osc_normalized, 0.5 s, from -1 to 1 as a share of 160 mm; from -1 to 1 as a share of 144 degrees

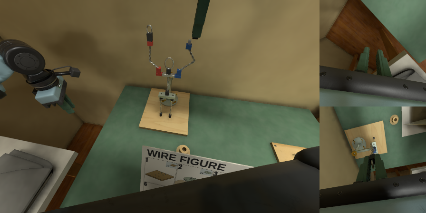R 513 -161 414, 0 0 -100, -94 35 0, 11. L 539 281 161, -1 0 -100, -99 -17 1, 17. Base. Head -10 52. Camera 202 -12 529, 61 -11 -79, -17 -98 0

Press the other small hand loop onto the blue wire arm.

[0.016, 0.023, 0.006, 0.000, 0.000, 0.000, 1.00, 0.000, 0.000, 0.000, 0.000, 0.000, 0.000, 0.69, 0.000, 0.000, 0.000, 0.000, 0.000]
